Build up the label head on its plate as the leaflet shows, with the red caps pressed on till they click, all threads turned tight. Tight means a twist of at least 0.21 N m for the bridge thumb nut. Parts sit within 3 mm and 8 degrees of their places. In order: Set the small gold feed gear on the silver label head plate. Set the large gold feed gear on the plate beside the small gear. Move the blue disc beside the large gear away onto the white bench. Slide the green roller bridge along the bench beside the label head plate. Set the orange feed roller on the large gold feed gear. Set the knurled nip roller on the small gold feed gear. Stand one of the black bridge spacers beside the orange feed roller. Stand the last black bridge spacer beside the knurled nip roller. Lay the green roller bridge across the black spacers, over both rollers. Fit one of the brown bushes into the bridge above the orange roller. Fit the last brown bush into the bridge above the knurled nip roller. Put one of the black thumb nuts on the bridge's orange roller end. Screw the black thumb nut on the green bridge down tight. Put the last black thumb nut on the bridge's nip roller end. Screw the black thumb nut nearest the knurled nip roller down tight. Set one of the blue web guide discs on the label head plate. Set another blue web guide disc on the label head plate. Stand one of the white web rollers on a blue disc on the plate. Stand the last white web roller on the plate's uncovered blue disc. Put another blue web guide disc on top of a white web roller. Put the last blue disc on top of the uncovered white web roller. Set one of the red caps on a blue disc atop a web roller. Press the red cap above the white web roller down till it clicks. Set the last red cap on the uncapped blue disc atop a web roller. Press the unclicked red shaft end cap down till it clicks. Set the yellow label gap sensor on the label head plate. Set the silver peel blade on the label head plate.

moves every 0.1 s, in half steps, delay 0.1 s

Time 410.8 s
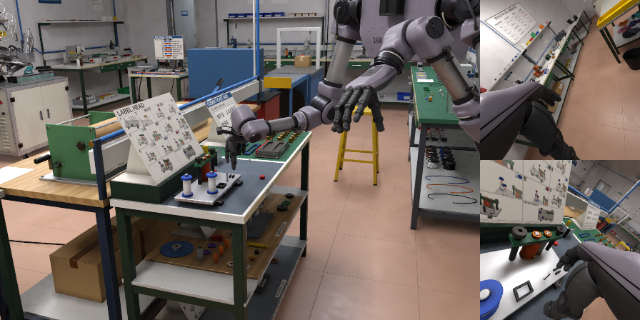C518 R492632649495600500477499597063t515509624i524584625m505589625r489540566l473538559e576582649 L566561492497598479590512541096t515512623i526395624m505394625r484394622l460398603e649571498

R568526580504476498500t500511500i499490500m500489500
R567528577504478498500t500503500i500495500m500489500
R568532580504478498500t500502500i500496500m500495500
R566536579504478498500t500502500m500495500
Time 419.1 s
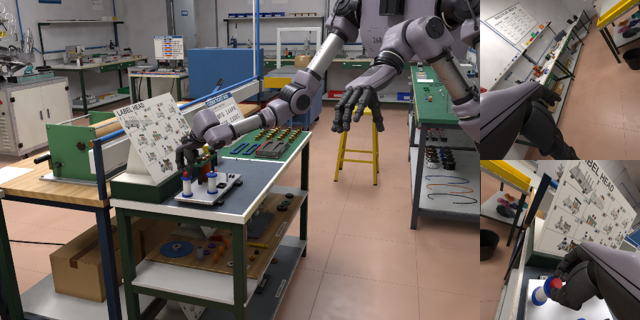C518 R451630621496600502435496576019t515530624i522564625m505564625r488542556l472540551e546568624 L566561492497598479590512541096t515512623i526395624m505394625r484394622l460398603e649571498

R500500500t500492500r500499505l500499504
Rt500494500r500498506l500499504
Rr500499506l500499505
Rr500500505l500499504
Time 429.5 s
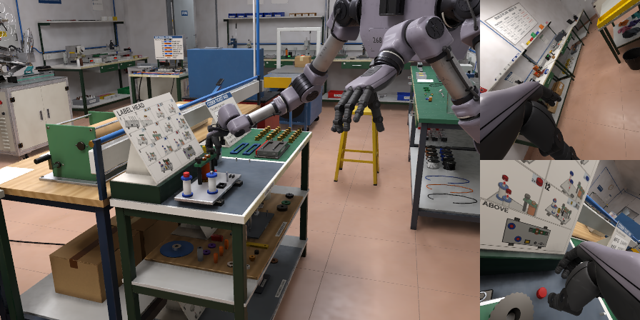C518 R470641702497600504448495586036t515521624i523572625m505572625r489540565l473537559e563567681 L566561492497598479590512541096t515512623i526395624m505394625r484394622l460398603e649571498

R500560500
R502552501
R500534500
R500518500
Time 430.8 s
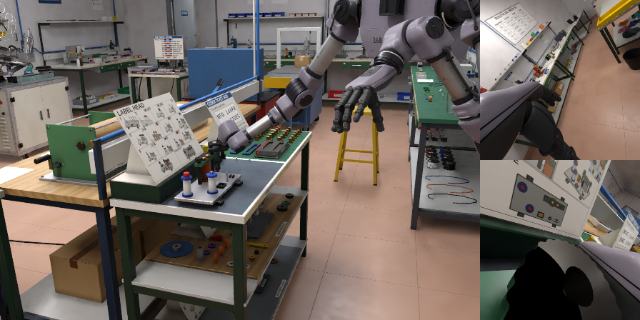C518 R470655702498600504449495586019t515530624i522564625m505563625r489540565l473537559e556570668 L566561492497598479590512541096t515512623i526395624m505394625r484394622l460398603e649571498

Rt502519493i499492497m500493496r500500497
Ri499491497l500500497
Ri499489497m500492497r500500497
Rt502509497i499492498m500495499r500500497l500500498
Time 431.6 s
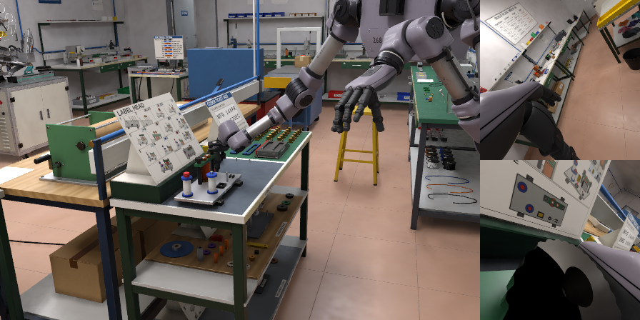C518 R470655702498600504449495586015t515532623i522563625m505560624r489541560l473537555e556570668 L566561492497598479590512541096t515512623i526395624m505394625r484394622l460398603e649571498

R500468500r500501498l500501498
R511448490
R523432474
R541428453t501512497r500501499l500501499
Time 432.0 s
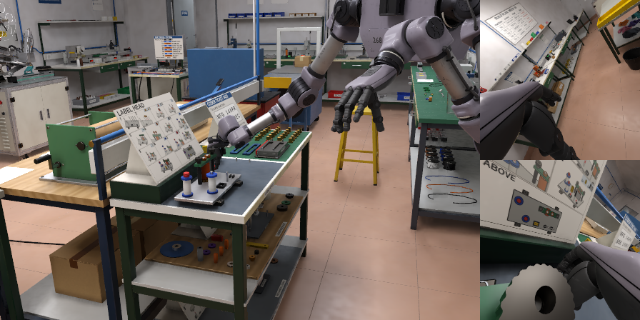C518 R470651702498600504449495586015t515532623i522563625m505560624r488542557l473539553e561570674 L566561492497598479590512541096t515512623i526395624m505394625r484394622l460398603e649571498

R549434436t502515496i499491498m500495498
R553444422t502517495i499490497m500494498
R551450414t502517494l500501499
R544460407t502518494i499488496m500492497
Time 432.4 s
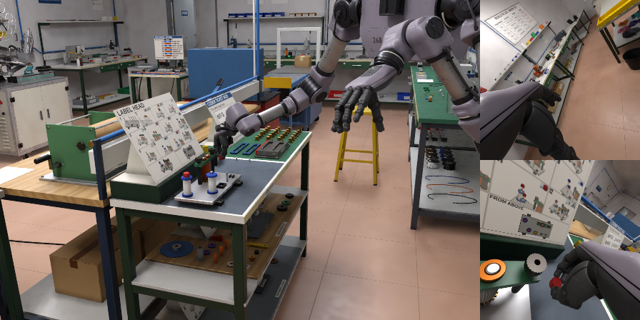C518 R480635689498600505449495586014t515533624i522563625m505560624r488543556l472539551e573569684 L566561492497598479590512541096t515512623i526395624m505394625r484394622l460398603e649571498

R532464402
R521468398
R511472396
R497476392
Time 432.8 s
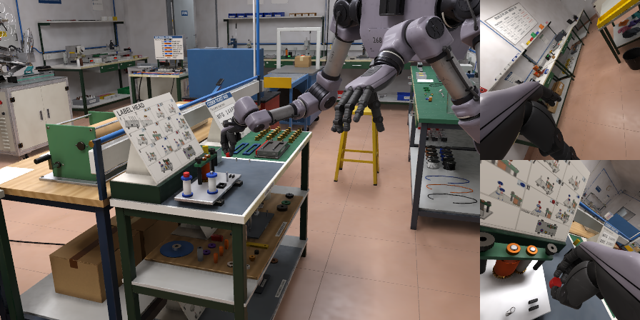C518 R488627669498600504449495586014t515533624i522563625m505560624r488543556l472540551e579575675 L566561492497598479590512541096t515512623i526395624m505394625r484394622l460398603e648571498

R485480392
R472484393t502512496i499491497m500495498r500500499
R464488402
R460492414
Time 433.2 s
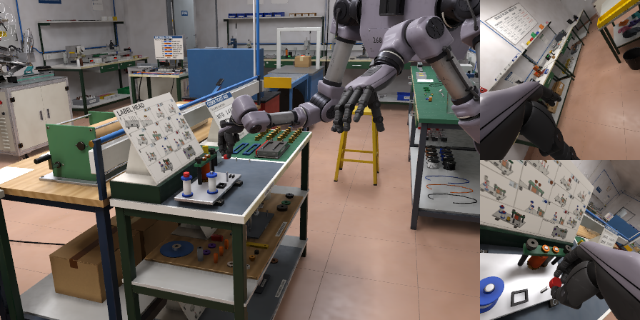C518 R485622647498600504449495586014t515533624i522563625m505560624r488543556l472540551e576581652 L566561492497598479590512541096t515512623i526395624m505394625r484394622l460398603e648571498

R463496430499500502500i499492498
R471500452
R483504471
R491504488
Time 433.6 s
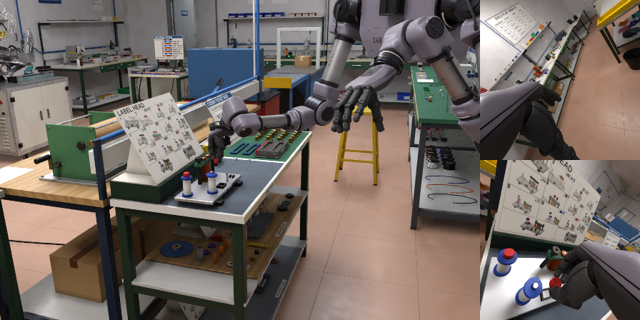C518 R477621631498600504449495586014t515532624i522563625m505560624r488543555l472540551e568580636 L566561492497598479590512541096t515512623i526395624m505394625r484394622l460398603e649571498

R494502494
hold
hold
hold
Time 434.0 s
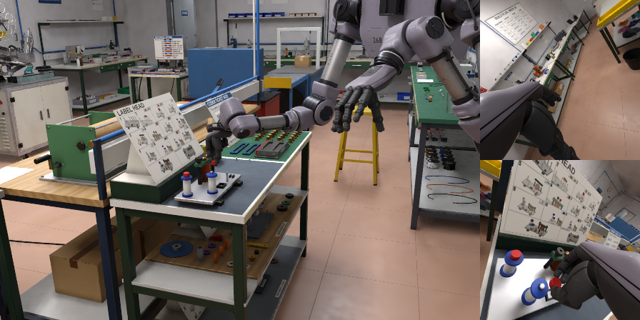C518 R476622630497600504449495586014t515532624i522563625m505560624r488543555l472540551e567580634 L566561492497598479590512541096t515512623i526395624m505394625r484394622l460398603e649571498

R491516492496500502500
R481528486492500505500
R484526488
R493516496t502515496i499490497m500494498
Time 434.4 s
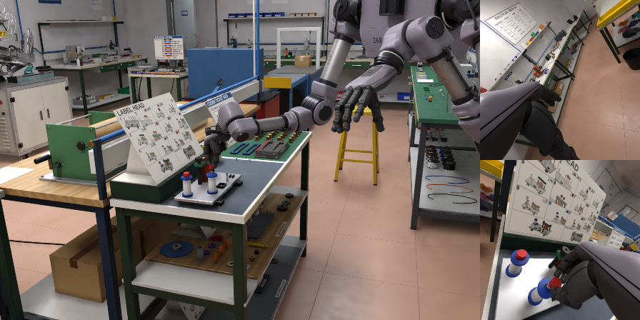C518 R474626628496600501449497586014t515532624i522563625m505560624r488543555l472540551e566579633 L566561492497598479590512541096t515512623i526395624m505394625r484394622l460398603e649571498

R498510499t502513496i499491497m500495498
R500508500
R500508500
R502508501
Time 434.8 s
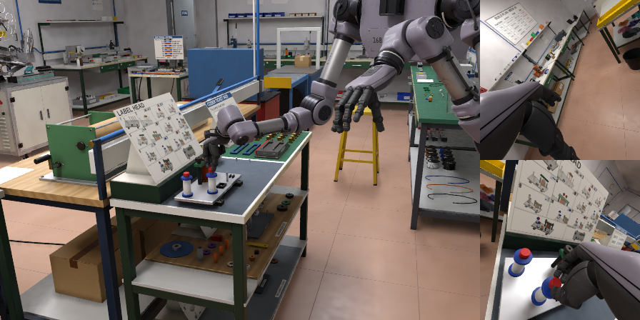C518 R473628627495600500449497586014t515532624i522563625m505560624r488543555l472540551e566579633 L566561492497598479590512541096t515512623i526395624m505394625r484394622l460398603e649571498

R500506500
hold
hold
hold
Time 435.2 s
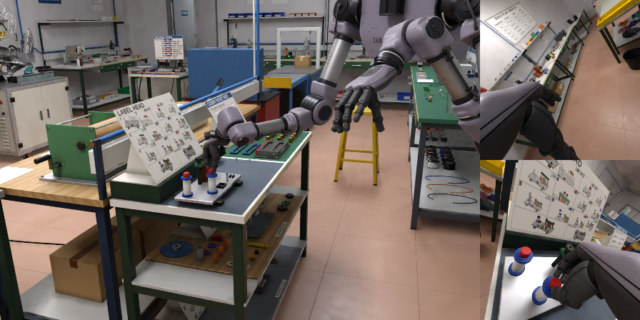C518 R473629627495600501449497586014t515532624i522563625m505560624r488543555l472540551e566579633 L566561492497598479590512541096t515512623i526395624m505394625r484394622l460398603e649571498

R500502500t503516495i499490497m500494498
R500504500t502514496i499492498m500495498
R500504500t501505499i500497499m500498499
Rt500499500i500501500m500501500
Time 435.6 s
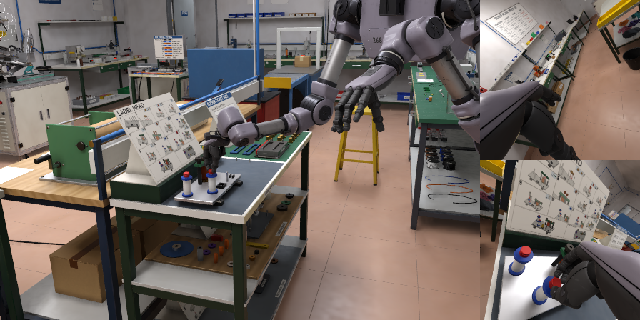C518 R473629627495600501449497586014t515532624i522563625m505560624r488543555l472540551e566579633 L566561492497598479590512541096t515512623i526395624m505394625r484394622l460398603e649571498

hold
Rt500499500i500501500m500501500
Ri500501500m500501500
Rt500497500i500503500m500503500
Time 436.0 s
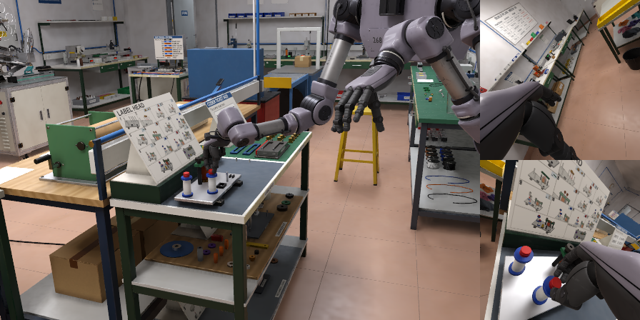C518 R473629627495600501449497586018t515530624i522565625m505561625r488543555l472540551e566579633 L566561492497598479590512541096t515512623i526395624m505394625r484394622l460398603e649571498

Rt500493500i501506500m500509500r500499503l500499502
Rm500509500r500497506l500499504
Rr500497507l500499504
Rm500502501r500498506l500499505
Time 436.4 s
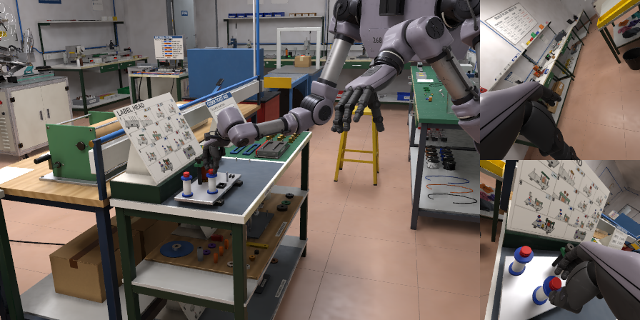C518 R473629627495600501449497586031t515524624i523570625m505570625r488541559l472539553e566579633 L566561492497598479590512541096t515512623i526395624m505394625r484394622l460398603e649571498

Rr500500505l500499504
Rl500499504
R500490500504500498500
R498480503508500495500r500500501
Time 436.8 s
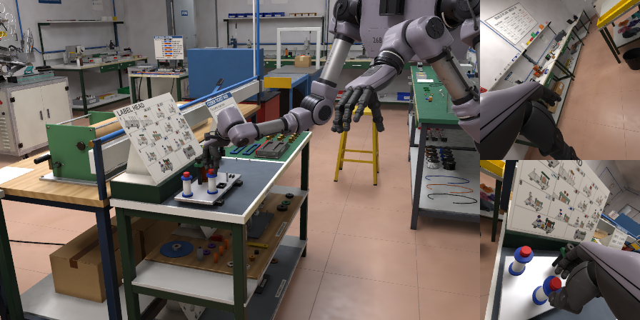C518 R473629627496600501449497586033t515523624i523571625m505571626r489540565l473538558e566579633 L566561492497598479590512541096t515512623i526395624m505394625r484394622l460398603e649571498

R486482519
R475490536
R480500532
R493506512
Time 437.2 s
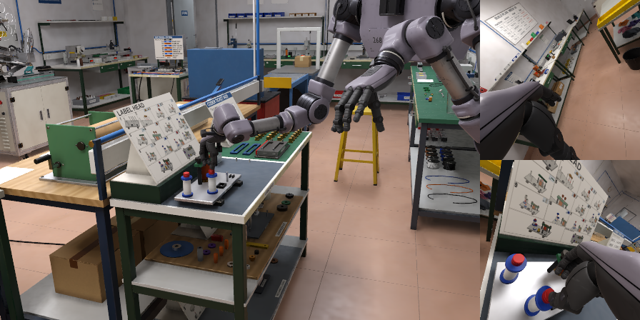C518 R470626632497600504449495586033t515523624i523571625m505571626r489540566l473538559e562578634 L566561492497598479590512541096t515512623i526395624m505394625r484394622l460398603e649571498

R500516500
R503518499
R504526500
R506532501t503500501
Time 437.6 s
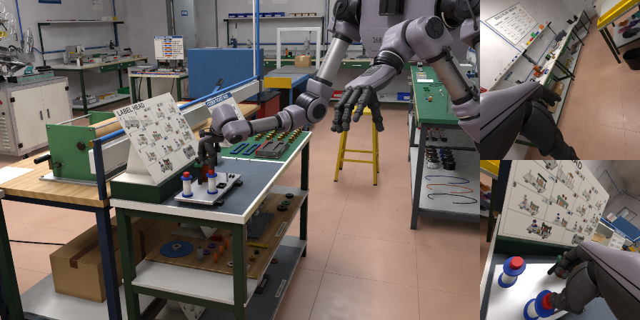C518 R469627633497600503449496586033t513523624i523571625m505571626r489540566l473538559e561578635 L566561492497598479590512541096t515512623i526395624m505394625r484394622l460398603e649571498

hold
Rt505500502
R512520500t506500502
R512508500t507500502
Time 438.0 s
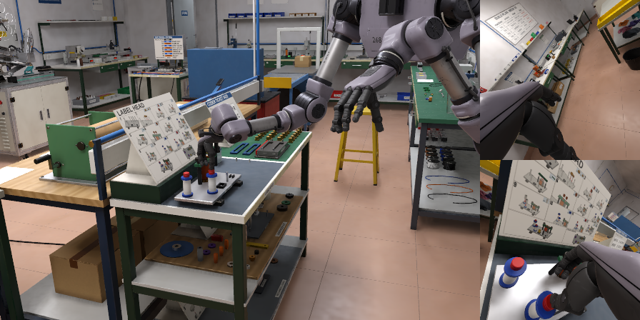C518 R468627633497600502449497586034t511523624i523571625m505571626r489540566l473538559e561577635 L566561492497598479590512541096t515512623i526395624m505394625r484394622l460398603e649571498

R509500501504500500500t507500501
R505494496
R514496478t503499500
R523500463t498499500
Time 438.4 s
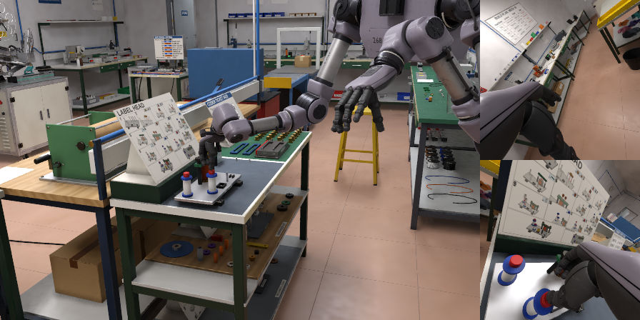C518 R470626632498600504449496586033t519523625i523571625m505571626r489540566l473538559e562578635 L566561492497598479590512541096t515512623i526395624m505394625r484394622l460398603e648571498

R520506468t497500499
R508508486t497500499
R500514500
R499520502t499500500
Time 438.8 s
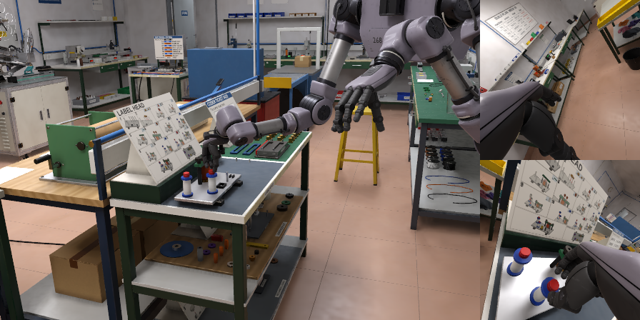C518 R473628627497600504449495586033t516523624i523571625m505571626r489540566l473538559e565579631 L566561492497598479590512541096t515512623i526395624m505394625r484394622l460398603e648571498

R500516500
hold
R500500500
Rt500502500i500498500m500498500
Rt500505500i499495500m500494500
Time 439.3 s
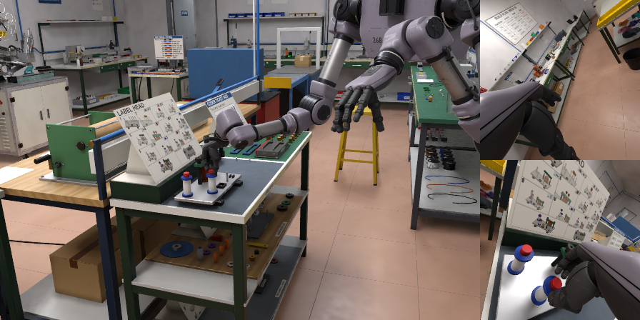C518 R473630627497600504449495586033t515523624i523571625m505571626r489540566l473538559e564579631 L566561492497598479590512541096t515512623i526395624m505394625r484394622l460398603e649571498

Rt500508500i499491500
Rt500505500i499495500m500494500
Rt500504500i499494500m500494500
Rt500504500i500499500
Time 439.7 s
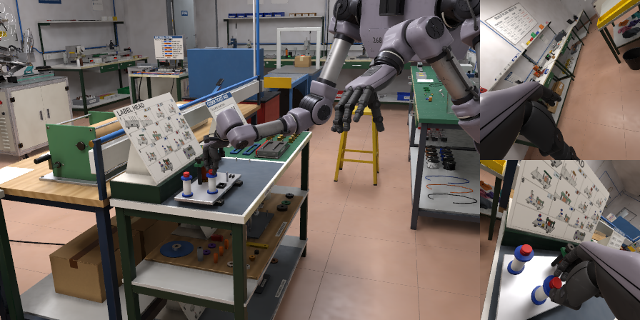C518 R473630627497600504449495586020t515529624i522564626m505565626r489540566l473538559e565579631 L566561492497598479590512541096t515512623i526395624m505394625r484394622l460398603e649571498

Rt500504499i500497499m500498499
Rt501513496i499493497m500495497r500500498l500500498
Rt502518493i499489496m500492495r500500497
Rt501515495i499491497m500494497l500500497
Rt501515495i499490497m500493497r500500497
Rt502516495i499489497m500493498r500500497l500500498
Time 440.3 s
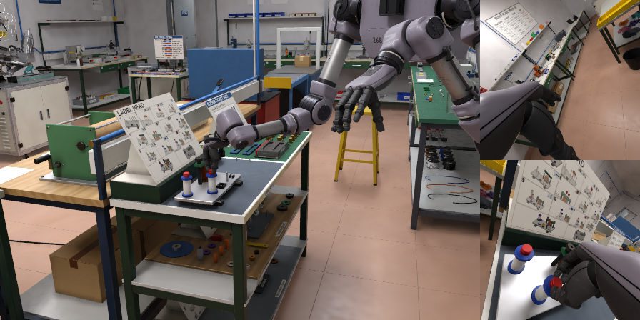C518 R473630627497600504449495586014t515532624i522562625m505560624r489540563l473538557e565579631 L566561492497598479590512541096t515512623i526395624m505394625r484394622l460398603e649571498

Rl500500498
Rr500500497l500500498
hold
R500498500t502514496i499491497m500495498r500501497l500501498
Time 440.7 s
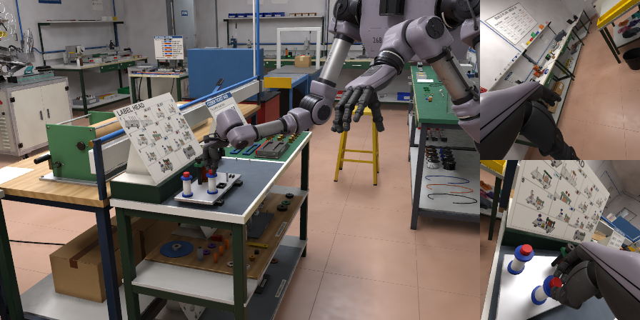C518 R473630627497600504449495586014t515532624i522562625m505560625r489540560l473538554e565579631 L566561492497598479590512541096t515512623i526395624m505394625r484394622l460398603e649571498

R500496500t502513496i499492497m500496498l500501498
Rt502512496r500501498
R500496500t502513496m500495498r500501499l500501498
Rt502515495i499490497r500501499
Rt502517494i499489497m500493497r500501499l500501499
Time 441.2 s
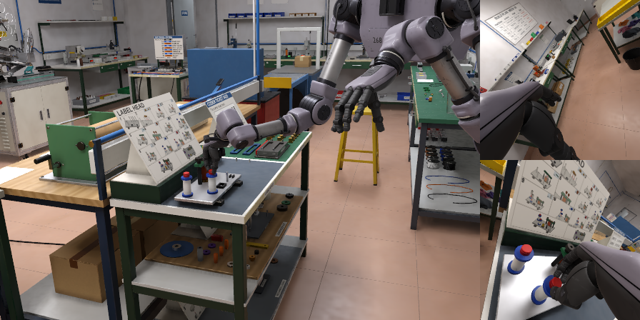C518 R473630627498600504449495586015t515532624i522562625m505560625r488541557l473539552e565579631 L566561492497598479590512541096t515512623i526395624m505394625r484394622l460398603e649571498

Rr500501499
Rt501509498i500494499m500496499
R500498500t500499500i500500499m500501500r500499501
R500500500i500501500r500499501
Rt500499500
R500500500i500501500m500501500
Rt500499500i500501500m500501500
Rt500495500i501505500m500506500l500499501
Rt500494500i501505500m500507500r500499504l500499504
Rt500496500r500498506l500499504
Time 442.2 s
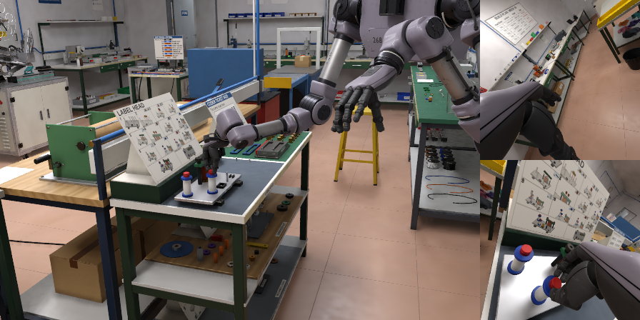C518 R473630627497600504449495586021t515529624i522566626m505563625r488542557l472540551e565579631 L566561492497598479590512541096t515512623i526395624m505394625r484394622l460398603e649571498

Rr500498506l500499505
R500490507r500499505l500499504
R506472518500502500500r500500504l500499504
R512464545500506500500
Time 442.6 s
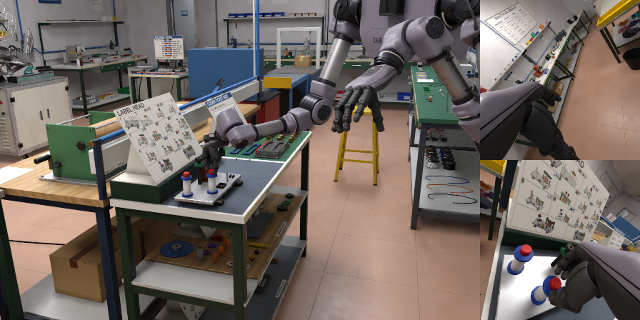C518 R473629628497600504449495586030t515525624i522569626m505569625r489540563l473538557e565579632 L566561492497598479590512541096t515512623i526395624m505394625r484394622l460398603e649571498

R519468575501510498500
R525474600501512498500l500500501
R526480606500514500500
R528488607500514500500
